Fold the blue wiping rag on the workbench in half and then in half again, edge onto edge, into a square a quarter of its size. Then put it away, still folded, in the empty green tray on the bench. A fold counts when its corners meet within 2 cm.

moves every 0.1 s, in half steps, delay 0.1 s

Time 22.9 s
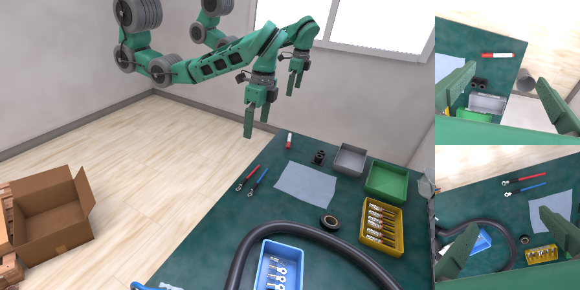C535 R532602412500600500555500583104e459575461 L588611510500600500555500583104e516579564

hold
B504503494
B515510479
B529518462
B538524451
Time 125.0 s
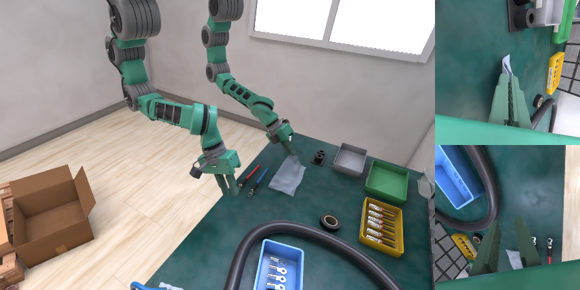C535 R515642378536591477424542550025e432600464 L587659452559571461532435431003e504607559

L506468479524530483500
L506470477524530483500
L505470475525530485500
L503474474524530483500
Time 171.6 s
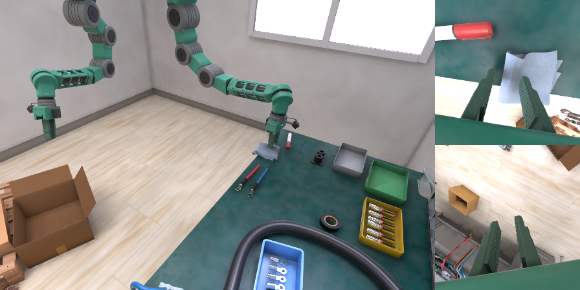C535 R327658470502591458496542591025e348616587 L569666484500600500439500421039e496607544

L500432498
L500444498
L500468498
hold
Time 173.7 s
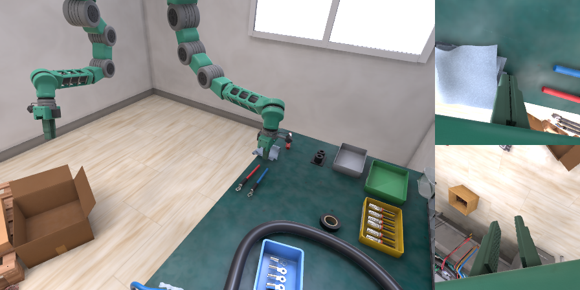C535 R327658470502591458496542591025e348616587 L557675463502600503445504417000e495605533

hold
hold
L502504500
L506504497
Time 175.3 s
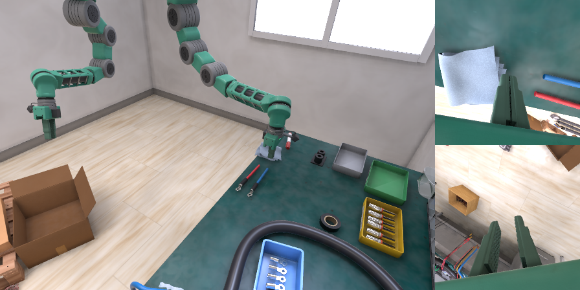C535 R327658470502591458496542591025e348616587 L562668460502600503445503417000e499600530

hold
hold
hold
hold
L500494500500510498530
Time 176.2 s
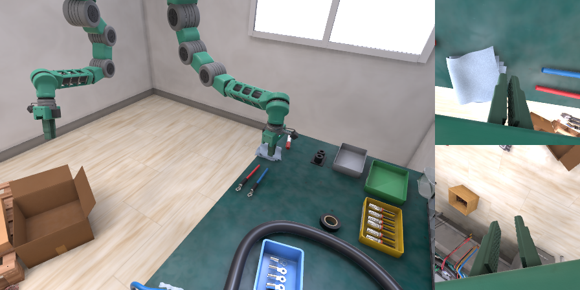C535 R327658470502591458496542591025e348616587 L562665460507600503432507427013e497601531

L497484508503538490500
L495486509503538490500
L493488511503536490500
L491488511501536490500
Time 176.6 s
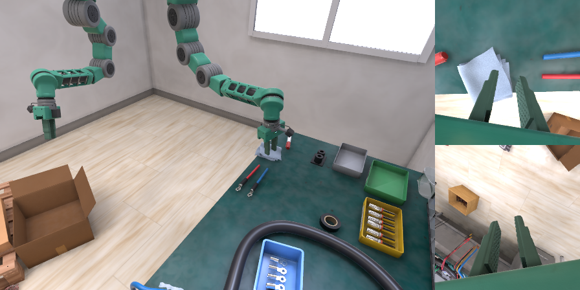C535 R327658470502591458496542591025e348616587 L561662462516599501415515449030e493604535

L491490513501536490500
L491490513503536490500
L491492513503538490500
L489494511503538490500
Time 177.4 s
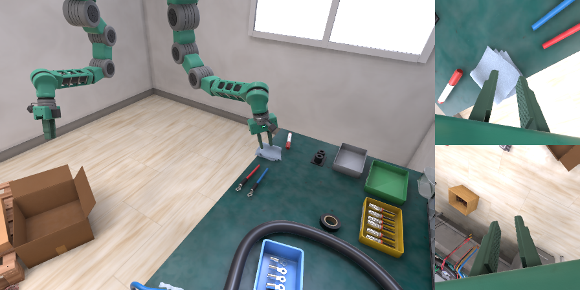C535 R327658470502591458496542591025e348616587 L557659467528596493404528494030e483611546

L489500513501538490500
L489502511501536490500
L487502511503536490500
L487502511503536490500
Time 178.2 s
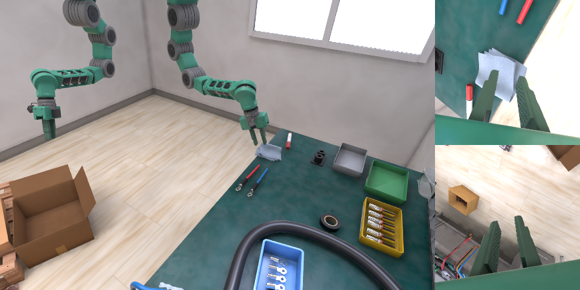C535 R327658470502591458496542591025e348616587 L553660472535591480418540541030e473616559

L498510502501522494500
L500506500500512498500
L500502500500506500500
hold
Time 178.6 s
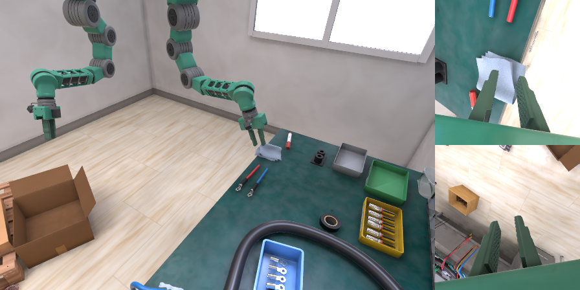C535 R327658470502591458496542591025e348616587 L553662472535591476424542550030e472616561

hold
L500504496502490504495
L501510494503482508500
L501512490505474511500
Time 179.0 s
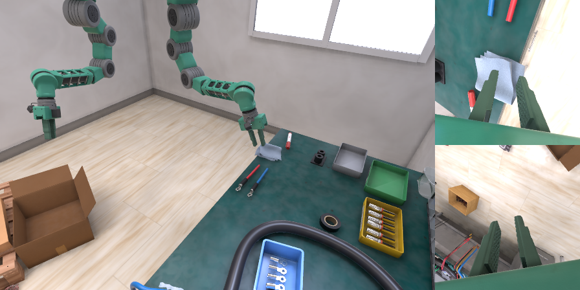C535 R327658470502591458496542591025e348616587 L552663472534592480421540546030e473616559

L501516492505472513500
L499514492507472511500
L499518492505474511500
L501522492503482508500
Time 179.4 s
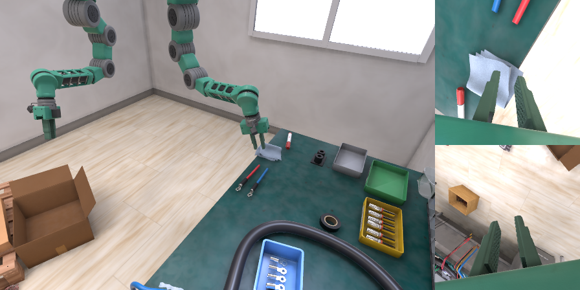C535 R327658470502591458496542591025e348616587 L552666470529595489410531532025e478614552

L508528495502492504500
L508528499
L508522499
hold
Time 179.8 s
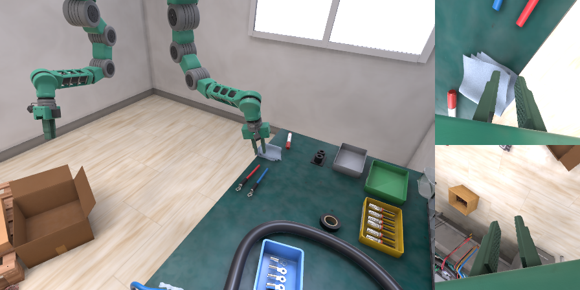C535 R327658470502591458496542591025e348616587 L554671469528596492409529529025e479614550

hold
L500498498
L500500498500500500489
hold
hold
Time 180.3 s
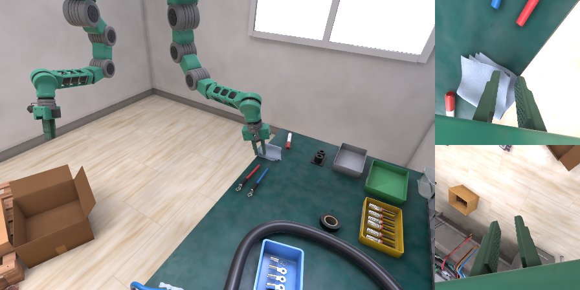C535 R327658470502591458496542591025e348616587 L554672469528596491409529529025e479614550

hold
hold
hold
hold
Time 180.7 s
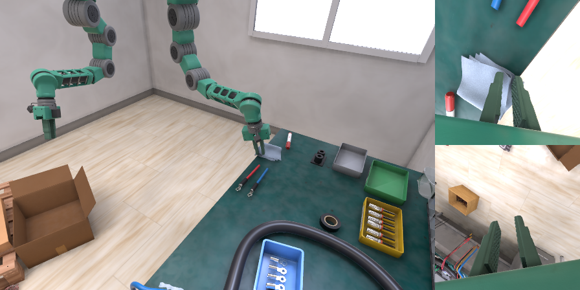C535 R327658470502591458496542591025e348616587 L554672469528596491409529529014e479614550

hold
L500502500500500500486
L500504500
L502504500
L502504500
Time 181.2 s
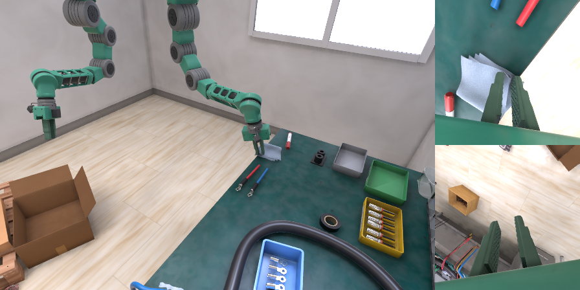C535 R327658470502591458496542591025e348616587 L554672469528596491409529529014e479614550

hold
hold
hold
hold
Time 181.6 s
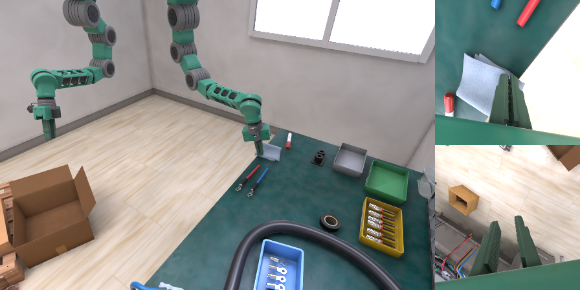C535 R327658470502591458496542591025e348616587 L554673469528596491409529529002e480614550

hold
L500490498497510490500
L500480496492520483500
L497474494489528475500
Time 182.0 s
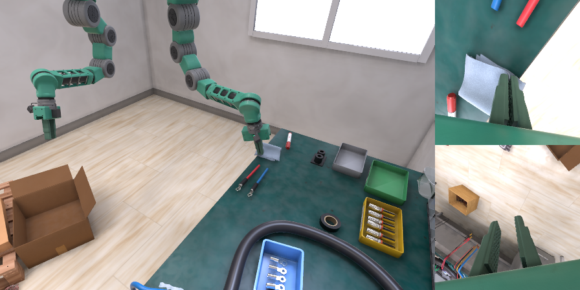C535 R327658469502591458496542591025e348616587 L554671468533594487413535534002e477615553

L497472494487528473500
L497478494485530471500
L496488498485530473500
L492504505483528474500
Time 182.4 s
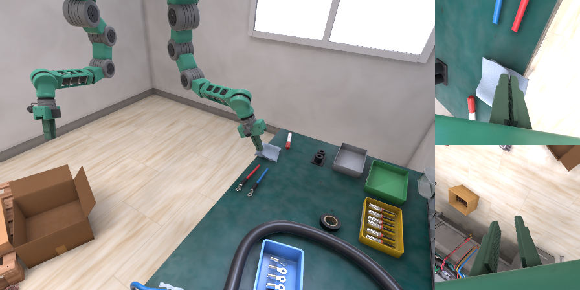C535 R327658470502591458496542591025e348616587 L554666467545585471429553546002e470619562

L491510509481522476500
L491516513483512478500
L496518515484504480500
L497516510489498487500
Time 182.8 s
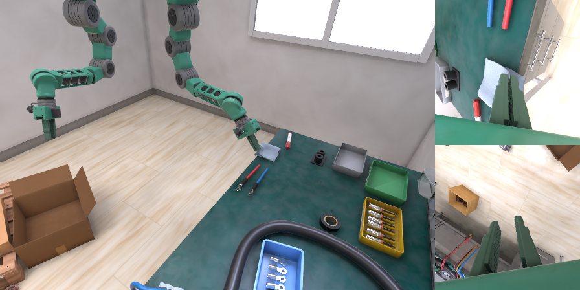C535 R327658470502591458496542591025e348616587 L552669470553573458443568546002e462621573

L497512508
L498504502500498498500
hold
hold
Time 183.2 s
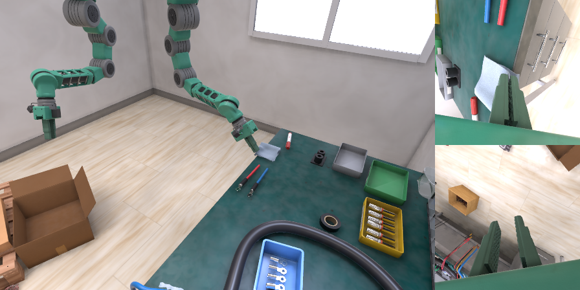C535 R327658470502591458496542591025e348616587 L552671471556571457444571543002e461621575

hold
L500498500
L502496500500500500511
L500496500
L500498500
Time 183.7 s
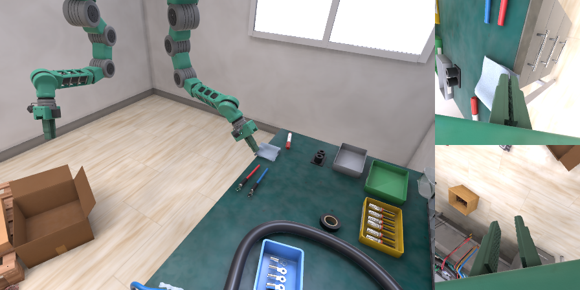C535 R327658470502591458496542591025e348616587 L552670471556571457444571543002e461621575

hold
hold
hold
L500498502500500500509
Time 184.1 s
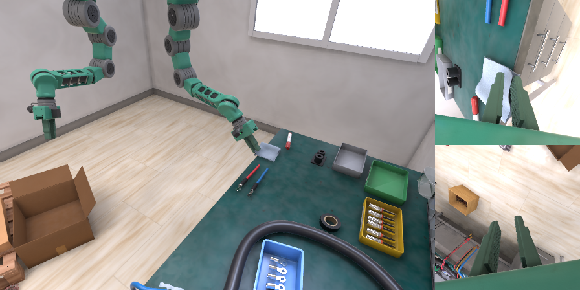C535 R327658470502591458496542591025e348616587 L552670471556571457444571543013e461621575

L494492505
L487486509500500500508
L480486516
L474490523500500498529
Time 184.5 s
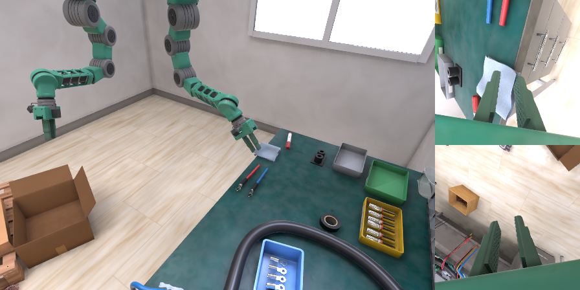C535 R327658470502591458496542591025e348616587 L550668472556571457444571543026e459621577

L479494526493498489500
L487498530486496479500
L496504533481496474500
L500504534479496472500
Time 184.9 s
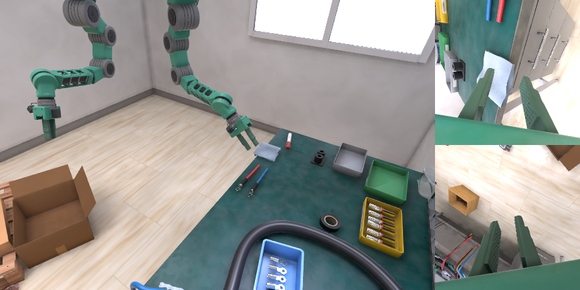C535 R327658470502591458496542591025e348616587 L547667477563563454450578538052e453620586

L504506534479496472500
L506508534481494472500
L508508535481494470500
L509506531481496472500
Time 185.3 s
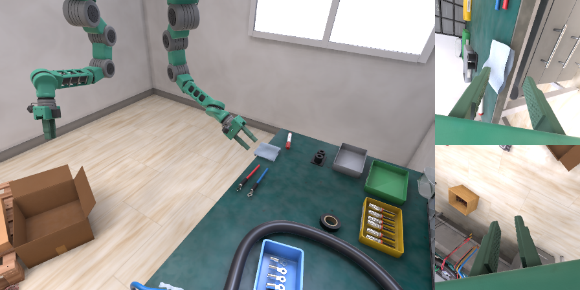C535 R327658470502591458496542591025e348616587 L547668484574543449465590525055e448621594

L509506527483498478500
L506504517488498483500
L503502510493498491500
hold
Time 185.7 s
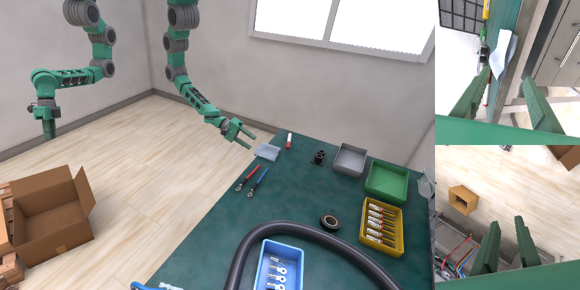C535 R327658470502591458496542591025e348616587 L549670489580527447478596516055e446622596

hold
hold
L515504490497500494481
L530504481493500491500
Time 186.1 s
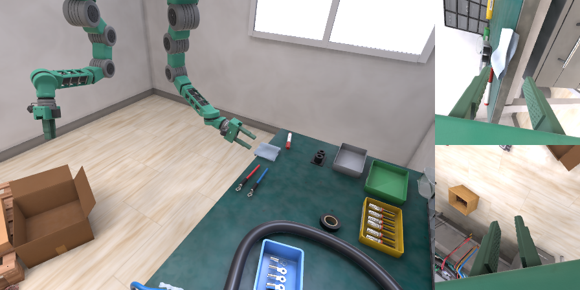C535 R327658470502591458496542591025e348616587 L549669489581526447479597514055e446623595

L541504473493500489500
L545502471493500491500
L538504476
L532504480498500498477
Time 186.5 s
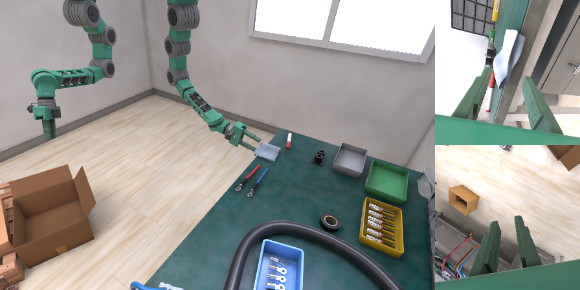C535 R327658470502591458496542591025e348616587 L557670484582517445486598510043e451626587

L519502488
L509502493500500500482
L502504498
L502502500502500500480
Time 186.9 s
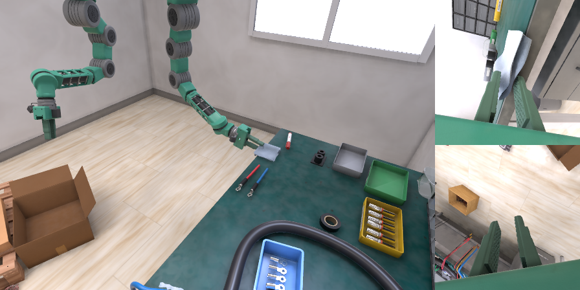C535 R327658470502591458496542591025e348616587 L560671482582517445486599509016e452627585

L502502500
L504500498500500500500
L504504498
hold
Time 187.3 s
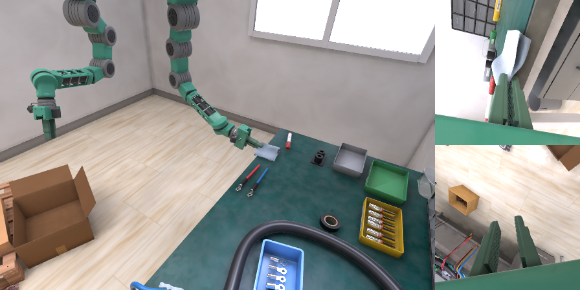C535 R327658470502591458496542591025e348616587 L561671481582517445486599510004e453627584

L502502500
hold
hold
L500498502502500504500
L498494502505500510500
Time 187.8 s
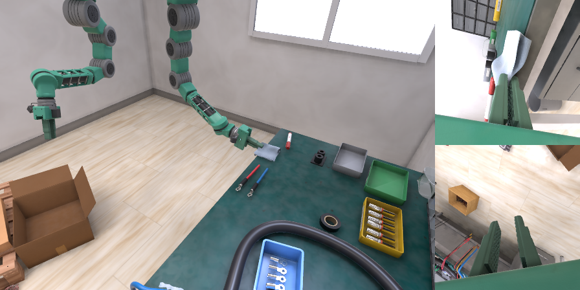C535 R327658470502591458496542591025e348616587 L561671481582518445486598510003e453627584

L498486502510498515500
L500480502512498517500
L502474500514500521500
L508470495517500524500
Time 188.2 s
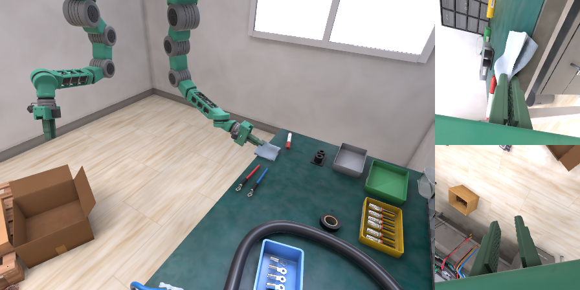C535 R327658470502591458496542591025e348616587 L561668482580530448475595517003e452624585

L513462491519500530500
L518456484520502532500
L522448481522502534500
L524446481524502536500
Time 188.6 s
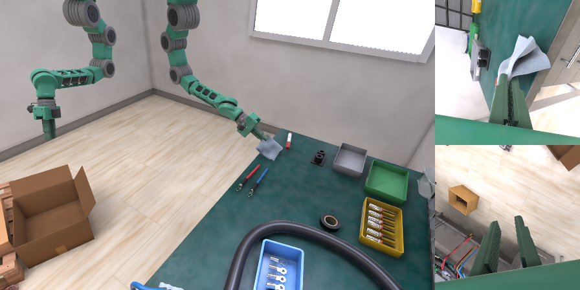C535 R327658470502591458496542591025e348616587 L565658479570555454454583530003e457618579

L524440481522500534500
L523442487515490525500
L522450498505476513500
L519462508503466508500
